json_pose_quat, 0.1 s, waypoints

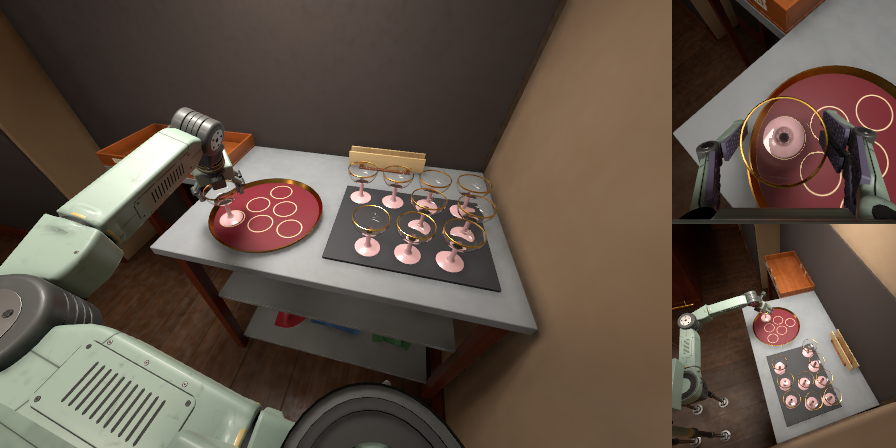R 653 516 101, 31 38 -87, 77 -64 0, 90. Camera 234 27 508, 68 24 -69, 33 -94 0
{"arm": {"position": [0.653, 0.516, 0.101], "rotation": [0.111, -0.874, -0.412, -0.231], "gripper": 0.090}}

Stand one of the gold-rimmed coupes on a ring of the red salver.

{"arm": {"position": [0.653, 0.517, 0.100], "rotation": [0.110, -0.875, -0.409, -0.232], "gripper": 0.102}}
